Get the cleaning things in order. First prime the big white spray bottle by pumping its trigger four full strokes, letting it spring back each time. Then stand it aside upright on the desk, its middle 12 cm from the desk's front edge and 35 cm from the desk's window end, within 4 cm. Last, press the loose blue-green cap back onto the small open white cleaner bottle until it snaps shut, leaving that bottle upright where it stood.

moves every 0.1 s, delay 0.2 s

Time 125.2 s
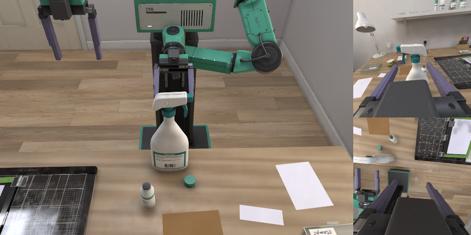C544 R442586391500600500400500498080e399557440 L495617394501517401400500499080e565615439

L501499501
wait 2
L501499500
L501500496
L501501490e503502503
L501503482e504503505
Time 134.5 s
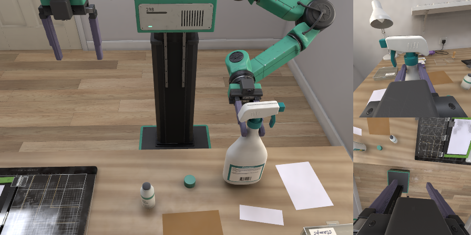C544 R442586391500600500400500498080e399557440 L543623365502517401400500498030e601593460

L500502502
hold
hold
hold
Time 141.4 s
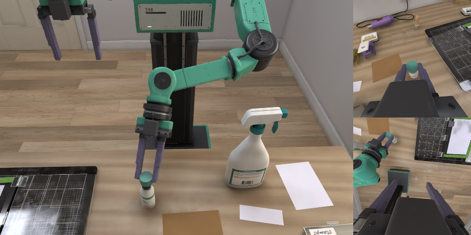C544 R442586391500600500400500498080e399557440 L478645349484571431403500523031e553600425

L501500501
hold
hold
L501501501
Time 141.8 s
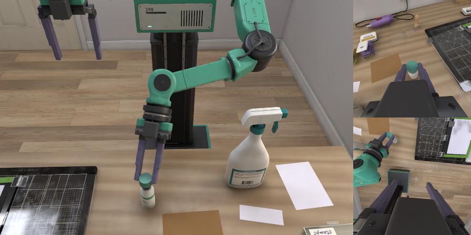C544 R442586391500600500400500498080e399557440 L478645348484571431403500523031e553601425

L501504502
L501507502
L501509501
L501510501
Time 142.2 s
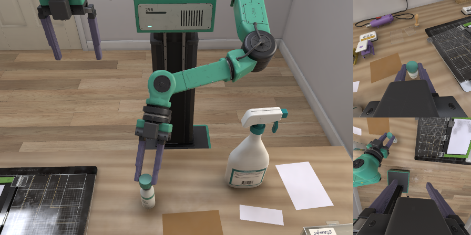C544 R442586391500600500400500498080e399557440 L478647349484571431403500523031e553601426

L501510501
L501509501
L501507501
L501510501
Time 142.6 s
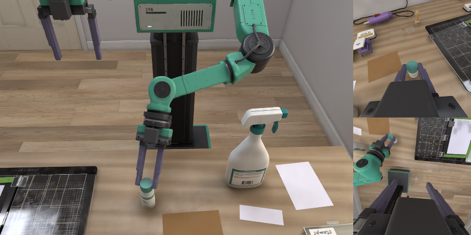C544 R442586391500600500400500498080e399557440 L478651349484571431403500523031e552603427

L501511501501500500500
hold
hold
L501505501
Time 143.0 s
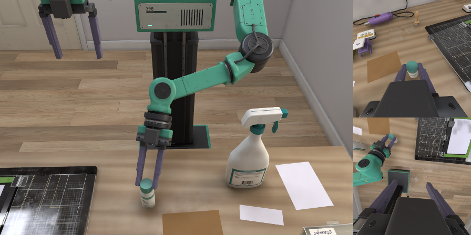C544 R442585392500600500400500498080e399557440 L478652349484569430403500523031e552604427

L501501501502500500525
L501500501
hold
hold
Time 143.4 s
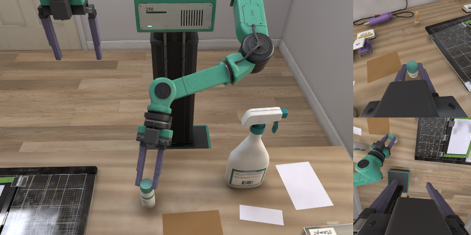C544 R442586391500600500400500498080e399557440 L478652349484570430403500523031e552604427

L501497502500500500509
L502492504
L503486508500500500509
L504477513e510492497
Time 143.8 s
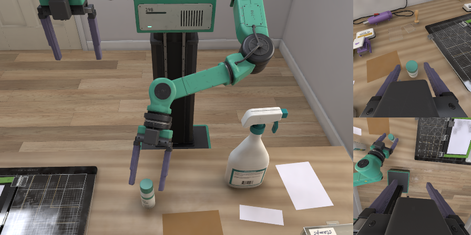C544 R442586391500600500400500498080e399557440 L478652349484570431403500523065e552604427

L506469518500500500506e513489496
L506465521
L505466520
L504474515
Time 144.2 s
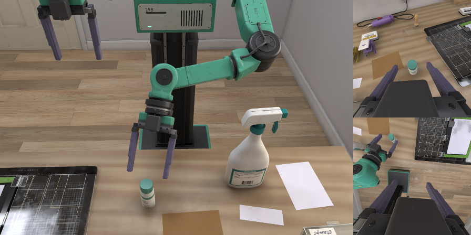C544 R442586391500600500400500498080e399557440 L480643354483570431403500523080e557601426

L503482510
L502491505
hold
L501499501
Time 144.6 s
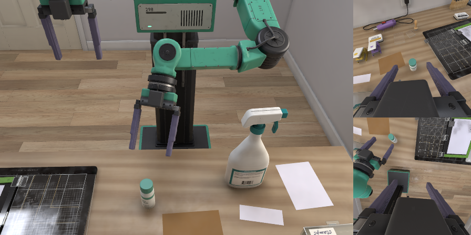C544 R442586391500600500400500498080e399557440 L481631360483570431403500523080e560599426

hold
hold
hold
hold
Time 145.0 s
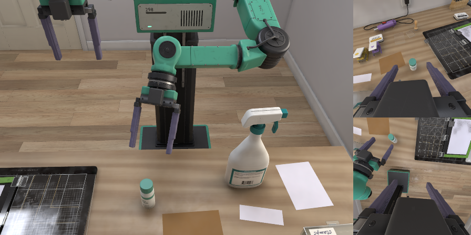C544 R442586391500600500400500498080e399557440 L481631361484571431403500523080e560598426

hold
hold
hold
hold
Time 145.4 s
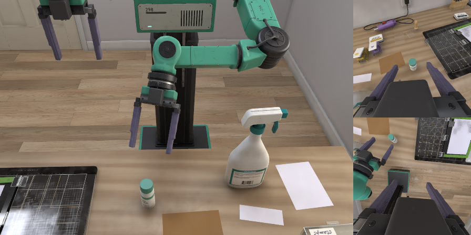C544 R442586391500600500400500498080e399557440 L481631361484571431403500523080e560598426

hold
hold
hold
hold
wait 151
done
